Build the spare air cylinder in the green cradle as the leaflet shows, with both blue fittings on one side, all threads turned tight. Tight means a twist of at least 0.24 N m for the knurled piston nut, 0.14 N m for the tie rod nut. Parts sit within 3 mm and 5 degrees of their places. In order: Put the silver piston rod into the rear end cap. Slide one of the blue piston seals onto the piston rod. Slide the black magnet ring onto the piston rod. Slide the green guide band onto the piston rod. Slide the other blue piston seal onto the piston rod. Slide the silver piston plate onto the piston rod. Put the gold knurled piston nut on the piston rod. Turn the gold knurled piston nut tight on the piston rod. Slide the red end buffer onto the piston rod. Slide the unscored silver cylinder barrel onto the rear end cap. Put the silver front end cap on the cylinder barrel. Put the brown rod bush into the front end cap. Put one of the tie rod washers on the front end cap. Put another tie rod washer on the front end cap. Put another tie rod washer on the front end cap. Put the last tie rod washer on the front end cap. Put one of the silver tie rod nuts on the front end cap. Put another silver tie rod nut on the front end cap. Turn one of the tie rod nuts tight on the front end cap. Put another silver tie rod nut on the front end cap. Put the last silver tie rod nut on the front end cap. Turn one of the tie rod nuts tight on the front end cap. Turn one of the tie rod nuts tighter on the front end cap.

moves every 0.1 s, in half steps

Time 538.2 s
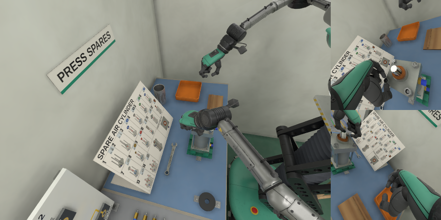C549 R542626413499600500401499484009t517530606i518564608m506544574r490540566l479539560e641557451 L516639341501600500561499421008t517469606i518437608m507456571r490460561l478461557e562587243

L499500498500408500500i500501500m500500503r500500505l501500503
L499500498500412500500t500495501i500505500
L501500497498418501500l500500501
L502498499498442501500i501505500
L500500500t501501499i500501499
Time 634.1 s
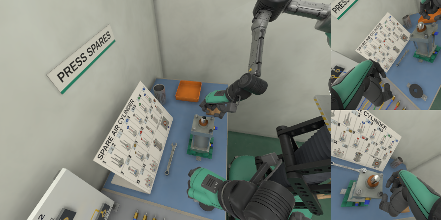C549 R534633356499600500423500564010t517529606i518564608m507543574r491540566l478539559e588551410 L515626280500600501576500435008t518469607i518437608m506456574r490460566l478461559e593563206

R502510499
hold
hold
hold
R500502500500488500500t500501500i500499500
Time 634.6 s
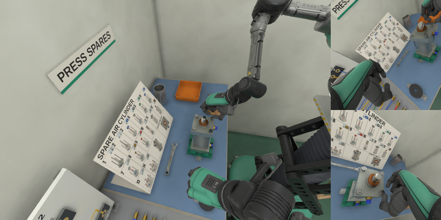C549 R534634356500600500425500566010t517529606i518564608m507543574r491540566l478539559e588552409 L515626280500600501576501435008t518469607i518437608m506456574r490460566l478461559e594564206

R500506500500478500500
R502508499501470502500
R502508499500466500500
R502508499498464501500
R502508499498464501500
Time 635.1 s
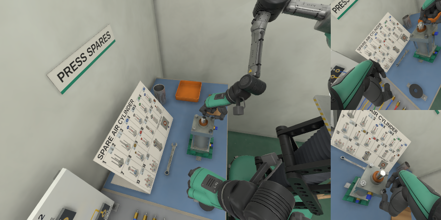C549 R534637356500600500410500543008t517530606i518564608m507543574r491540566l478539559e591552414 L515626280500600501576501435008t518469607i518437608m506456574r490460566l478461559e594564206

R501506497500470500500e510494515
R499504498500476500500t500502500i500497500
R500502500498486501500t500504500i500495500
Rt500504500i500495500
R500500500500500500500t500503500i501495500
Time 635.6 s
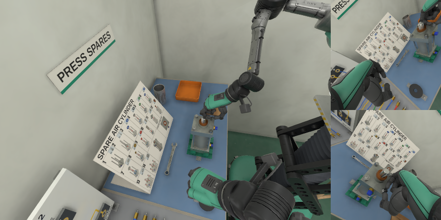C549 R534638356500600500403500526004t517533606i518560608m507543574r491540566l478539559e593551418 L515626280500600501576501435008t518469607i518437608m506456574r490460566l478461559e593563206

Rt500498500
Rt501507496i502492495m500500499r499500499l501500499
R502500499500502500500t502516490i503484488m500500497r500500497l501500498
R502500499500510500500t503523485i504479483r500500497l501500497
R502500499500518500500t503522486i504479484m500500497r500500497
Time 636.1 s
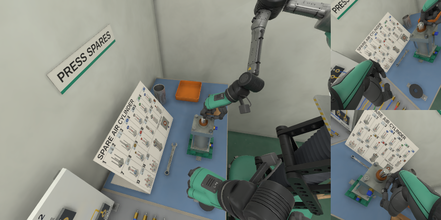C549 R534638356500600500404500529002t518534606i519558608m507543571r490540564l479540557e592552417 L515626280500600501576501435008t518469607i518437608m506456574r490460566l478461559e593563206

R502500499500528500500t503524485i504477483m500500497r500500497l500500498
R502500499500540500500m500500497r500500497l500500498e484506472
R503500501502546499500m500500497r500500497l500501498
R503502501502544499500
R503502501500542500500i505477482m500500497r500501497l500501498
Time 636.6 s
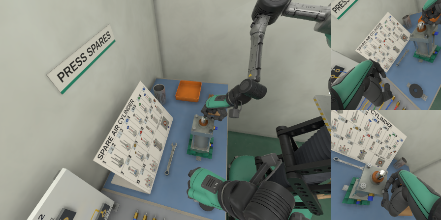C549 R535638355499600501420499560001t516535606i519558609m507544567r490540560l479540554e588554410 L515626280500600501576501435008t518469607i518437608m506456574r490460566l478461559e593564206

R503502501500536500500e487510475
R501502502501522497500
Rt506523484m500501498r499501499l500501498
R501502502500502500500
hold
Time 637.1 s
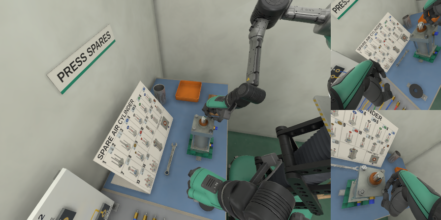C549 R535637355500600500432499573002t515535606i518558609m507544563r490542557l478542551e586555407 L515626280500600501576501435008t518469607i518437608m506456574r490460566l478461559e594564206

Rm500501499r500501499
R501502502
Rt505518488i504481487
Rt501507497i501493497m500499500
Rt500499500i500501500r500499501
Rt500498500
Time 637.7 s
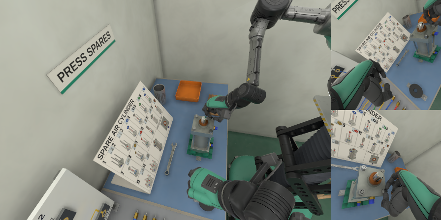C549 R535638355500600500432499573003t515534606i518558609m507544563r490542557l478542551e586555407 L515626280500600501576501435008t518469607i518437608m506456574r490460566l478461559e594564206

Rt500498500i500502500
Rt500497501i500503500
Rt500496501i499504500
Rt500496500
Rt501500499i499503499m500499505r500500502l500498504
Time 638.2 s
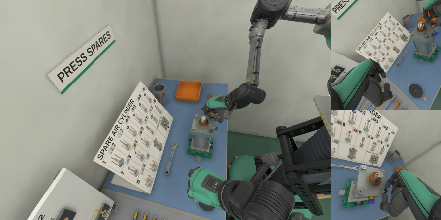C549 R535638355500600500432499573010t515529607i518563609m507544563r490541557l478542551e586556407 L515626280500600501576501435008t518469607i518437608m506456574r490460566l478461559e594564206

Ri500501499m500500507r500499506l500499503
Rt501501500m500501507l501498506
Rt501500500m499500506r500500503
Rt501500500m499499505r500500502l500500503
Rr500500502l500500502
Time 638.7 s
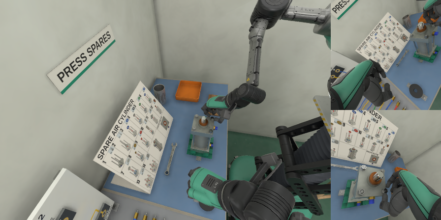C549 R535638355500600500432499573008t517530606i518564608m506543574r490540564l478540558e586556407 L515626280500600501576501435008t518469607i518437608m506456574r490460566l478461559e594564206

Rr500500502l500500502
Rr500500502
R500498500500494500500
R500498500499486498500
R500498500499478498500
R500498500498474501500t500503500i500497500
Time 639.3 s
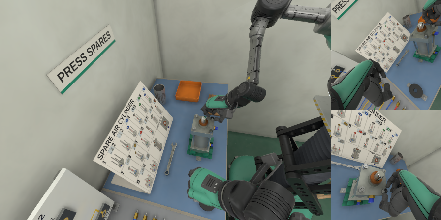C549 R535638355501600500425500566008t517530606i518564608m506543574r490540566l478539559e587555409 L515626280500600501576501435008t518469607i518437608m506456574r490460566l478461559e594564206

R500498500498482501500t500505500i500495500
R500500500i500495500
Rt501501500i501494500
Rt501497500i501494500
Rt500498500i500499499
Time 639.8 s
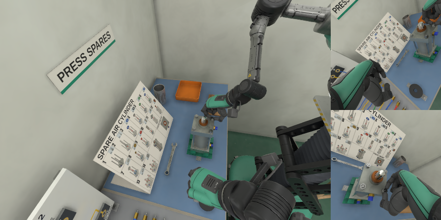C549 R535638355500600500420500560003t518533607i518558609m506543574r490540566l478539559e588554411 L515626280500600501576501435008t518469607i518437608m506456574r490460566l478461559e594564206

R500500500500502500500t501508495i502492494m500501499r500500499l501500499
R502500499500508500500t502518490i504484488m500500497r500500497l501500497e495494489
R502498499500518500500t503523486i505479484e493496481
R502498499502530499500m501500497r500500497l500500497
R502500499502540499500t503523485i505477483m500500497r500500497l500500498
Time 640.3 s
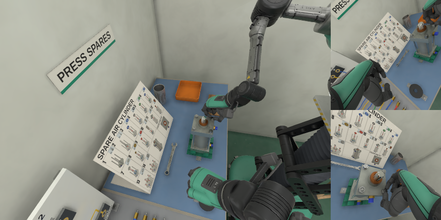C549 R535638355500600500429500570001t517534606i518558608m506543571r490540562l479539556e587554407 L515626280500600501576501435008t518469607i518437608m506456574r490460566l478461559e594564206

R502500499500544500500t504523485m500500497l500501498
R503500501500544500500m500500497r500500497l501501498
R503502501502542499500
R503502501502538499500t506524483m500500497r500501497l500501498
R503502501500524500500
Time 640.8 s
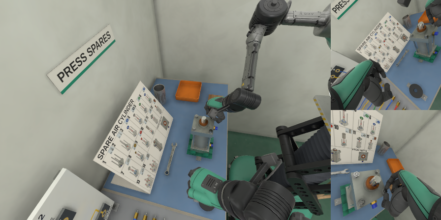C549 R535637355500600500461500592002t514534607i519558609m506543566r490540559l479541553e584559401 L515626280500600501576501435008t518469607i518437608m506456574r490460566l478461559e593564206

R500502500t507524483m500500497l500501498
Rt508524483m500501498r499501499l500501498
hold
hold
Rt506519488i504481487r500501499
Rt502507497i501493497r501500500
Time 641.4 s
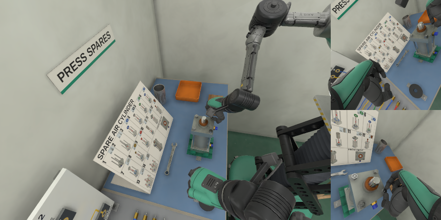C549 R535637355500600500464500593002t515534607i519557609m506544563r490542556l478542551e584560400 L515626280500600501576501435008t518469607i518437608m506456574r490460566l478461559e594564206

Rt500499500i500501500r500499500
Rt500498500
Rt500498500i500503500
Rt500497500i500503500
Rt501495501i500506500m500499502r500500502l500499501
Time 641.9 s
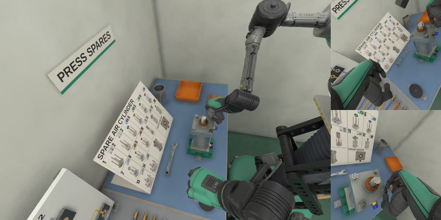C549 R535638355500600500464500593006t514532607i519560609m506544563r490541556l478542551e584560400 L515626280500600501576501435008t518469607i518437608m506456574r490460566l478461559e594564206

Rt502497500i499504500m500499506l500498504
Rt502500499i499502499m500499507r500499506l501497504
Rt502502499m500500506r500499504l501499505
Rm500500505
Rr500500502l500500503
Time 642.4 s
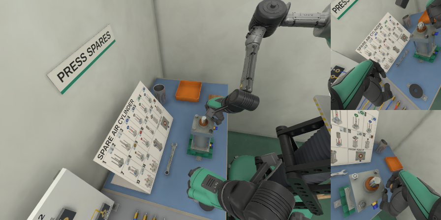C549 R535638355500600500464500593009t517530606i518564608m506543572r490540562l479540556e584560400 L515626280500600501576501435008t518469607i518437608m506456574r490460566l478461559e594564206

Rr500500502l500499502
R501500502500498500500i500499500m500501501r500500502l500500502
R501502502500488500500r500500502
R500504500500476500500r500500502e504486507
R500504500500458500500
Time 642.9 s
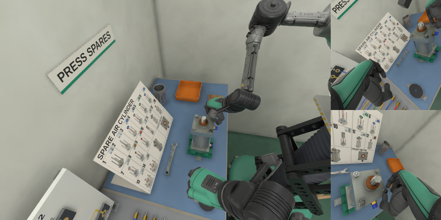C549 R535638355500600500456500590008t517530606i518563608m506544574r490540565l478539559e584559401 L515626280500600501576501435008t518469607i518437608m506456574r490460566l478461559e593563206

R500500500500444500500
R501500502500442500500
R500498500498450501500t500503500i500497500
R500498500498470501500t501505500i501495500
Ri501495500
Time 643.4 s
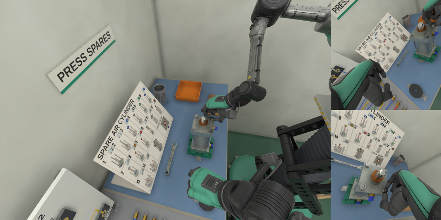C549 R535638355500600500421500562005t517533607i518561608m506544574r490540566l478540559e588555410 L515626280500600501576501435008t518469607i518437608m506456574r490460566l478461559e593563206

Rt500503500i500495500
Rt500501498i500496498
Rt501511493i502488492m500500498r500501498l501500498
R500500500500502500500t503520487i505481486m500500497r500500497
R500500500500508500500t503522486i505479485m500500497r500500497l501500497
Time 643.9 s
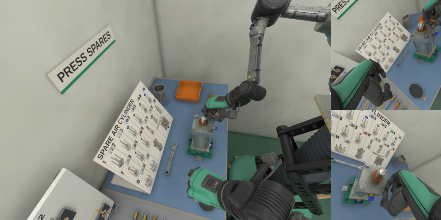C549 R535638355500600500422500562001t517535606i518558608m506544571r490540564l479540557e588555410 L515626280500600501576501435008t518469607i518437608m506456574r490460566l478461559e593563206

R500498500500518500500t503523485i505478484m500500497r500500497e494502487
R502500499500530500500m500500497r500500497l500500498
R502500499502540499500t504523485m500500497r500500497l500500498
R502500499501540497500i505477483m500500497r500500497l500500498e488512472
R503500501499536498500
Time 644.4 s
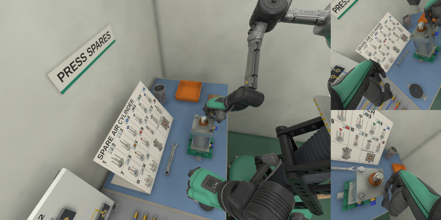C549 R535638355500600500444500583001t515535606i519559608m506544567r490540559l479540554e585557404 L515626280500600501576501435008t518469607i518437608m506456574r490460566l478461559e594564206

R501500502500522500500m500500497r500501498l500501498
R501502502500510500500
hold
Rt507523484m500501498r500501499l500501498
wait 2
Rt504513493i502487493l500500501
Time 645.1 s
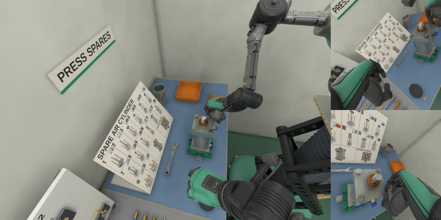C549 R535638355500600500450500587002t515535607i519559608m506545563r490541557l478542551e584558402 L515626280500600501576501435008t518469607i518437608m506456574r490460566l478461559e594564206

Rt499500500i500499500m500499501
Rt500499500i500501500
Rt500498500i500502500
Rt500497500i500503500
Rt500497501i500503500
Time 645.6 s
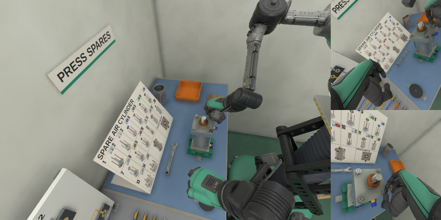C549 R535638355500600500450500587005t514532607i518561608m506544564r490541557l478541552e584558402 L515626280500600501576501435008t518469607i518437608m506456574r490460566l478461559e593564206

Rt500497500i500503500
Rt502499500m500500504r500499504l500500501
Rm500500506l501497503
Rt502500500m500500506l500499503
Rt502500500m500500506r499501504
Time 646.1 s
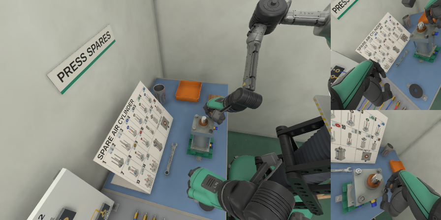C549 R535638355500600500450500587008t516530607i518563608m506544570r490540561l478540555e584558402 L515626280500600501576501435008t518469607i518437608m506456574r490460566l478461559e594564206

Rr499500504l500500502
Rm500500503r500501503
R504500498500492500500r500500502l500500502
R508502494500480500500l501500502
R509502491500466500500e506482513
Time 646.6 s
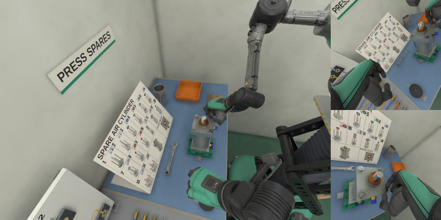C549 R536639354500600500442500581009t517530607i518564608m506544574r490541565l478540558e585558403 L515626280500600501576501435008t518469607i518437608m506456574r490460566l478461559e594564206

R504502496500452500500i499500499r500499501l500500502
R503502496498456501500t500505499l500499502
R502502499
R501500497500496500500t500504500i500499500
hold
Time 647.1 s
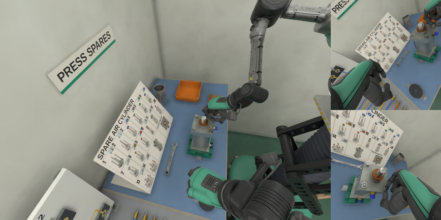C549 R536639354500600500424500565005t517535606i517565608m507544574r490540566l478539560e587555408 L515626281500600501576501435008t518469607i518437608m506456574r490460566l478461559e593563206

R501500497i500499500
hold
Rt500501500i500499500
hold
Rt500501500
hold
Rt500501500
hold
Rt500499499i500497499
Rt501506494i502490495m500500498r500501498l501501498
Rt502515489i504482490m500500497r500500497l501500497
R501500497500502500500t503519487i505478486m500500497r500500497l501500497
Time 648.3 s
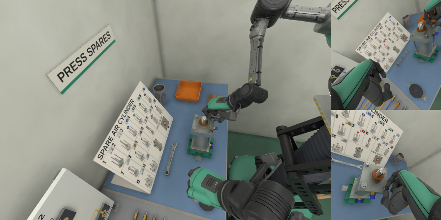C549 R536639355500600501425500566000t518539603i520564607m507544572r490540565l479539558e587555408 L515626281500600501576501435008t518469607i518437608m506456574r490460566l478461559e593563206

R502498495500510500500t502517490m500500497r500500497l501500497
R501500493500520500500t502518489i501478486m500500497r500500497
R503500496500534500500m500500497r500500497l500500498
R504500498500544500500t505517488m500500497r500500497l500500498
R505500497502544499500e487510466
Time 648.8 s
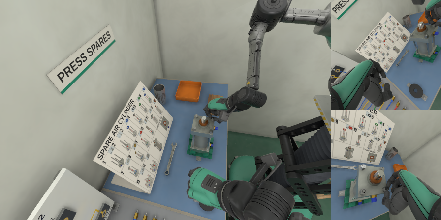C549 R536639354500600500442500582000t516540604i518564607m507544567r490540560l479539554e585558404 L515626280500600501576501435008t518469607i518437608m506456574r490460566l478461559e593563206

R504500498502538499500m500500497r500501497l500501498
hold
R502502499500508500500
Rt505519487i505480487m500501498r500501499l500501499
hold
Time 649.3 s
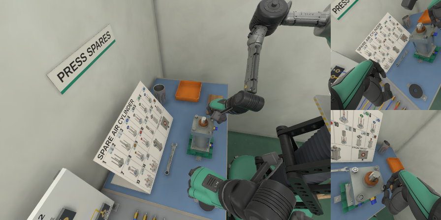C549 R537639354500600501458499591000t517541604i518559606m507544564r490541557l479540552e584559400 L516626281500600501576501435008t518469607i518437608m506456574r490460566l478461559e594564206

hold
Rt505519487i504480488r499501499l500501499
Rt505517489i504482490
R496500496t504513491i503485492r500501499
Rt504511493i502487493r500501499
Rt504509494i502489494
Rt504508495i502490495
Rt504507495i502491495
Ri502492496
Rt503505497i501494497
Rt503503498i500495498
Rt503502499i500496499
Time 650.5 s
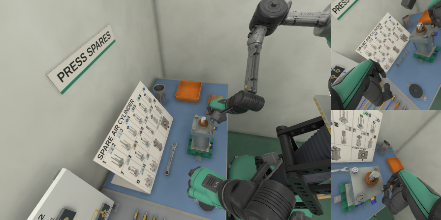C549 R537639354500600501458499591000t517541605i518560607m507545563r490543556l478542551e584559400 L515626281500600501576501435008t518469607i518437608m506456574r490460566l478461559e593564206

Rt503501499i500497499
hold
Ri500498499
hold
Rt501501500i500498500
Rt499500500i500499500
Rt500499500i500501500
Rt500498500
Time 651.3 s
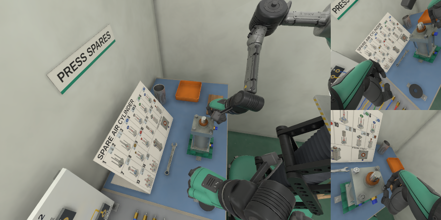C549 R537639354500600500458499591000t518540605i518562608m507545563r490543556l478542551e584559400 L515626280500600501576501435008t518469607i518437608m506456574r490460566l478461559e594564206

Rt500497500i500501499
Rt500497500i500501499
Rt500497500i500502499
Ri500501500
hold
hold
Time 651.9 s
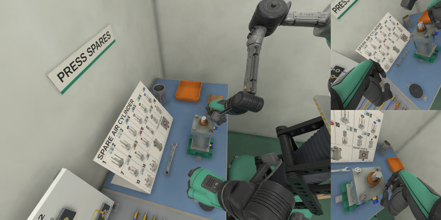C549 R537639354500600500458499591004t518536605i518565607m507545563r490543556l478542551e584559400 L515626280500600501576501435008t518469607i518437608m506456574r490460566l478461559e594564206

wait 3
R501500502
hold
hold
R494496505499478498500
R487494509497456499500
R488496508498436501500t500497501i500499500m500499503r500499502l500499501
R496498504498426501500t500498502i500498501m500499511r500497510l501497509e523476551
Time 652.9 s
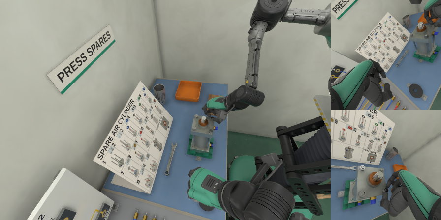C549 R535638355501600500439501579005t518535605i518565607m507545563r490543556l478542551e586556406 L515626280500600501576501435008t518469607i518437608m506456574r490460566l478461559e594564206

R498498501498450501500t500499501i501496501r500498510
Ri500496500
Ri500495500
Rt499499500i500495500
Rt500499500i501495500
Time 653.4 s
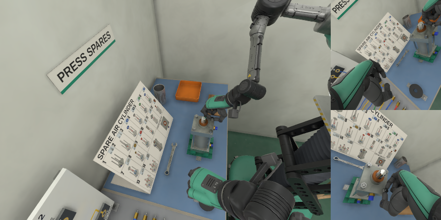C549 R535638355501600500418501558004t518533607i518559608m507544574r490541566l479539560e588554411 L515626280500600501576501435008t518469607i518437608m506456574r490460566l478461559e594564206

R501500502500502500500t500504498i501496498
R503500501500508500500t502514493i503488492m500500498r500500498l500500498
R502500499500518500500t503522487i504482486m500500497r500500497l501500497
R501498497500530500500t503523486i503480484m500500497
R500498496502540499500t503524485i501478483m500500497r500500497l501501497
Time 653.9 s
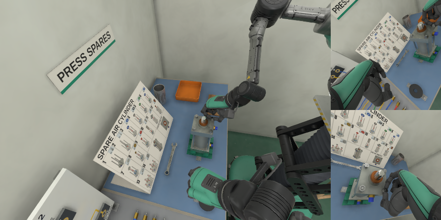C549 R535638355500600500427500568001t516535606i520558608m507544571r490540563l479539557e587556408 L515626280500600501576501435008t518469607i518437608m506456574r490460566l478461559e594564206

R502498499502544499500m500500497r500500497e487510469
R503500501500544500500m500500497l500500498
R503500501500542500500i505477482m500500497r500500497l500500498
R503500501501536497500
R502502499501522497500t508524483m500500497r500501497l500501498
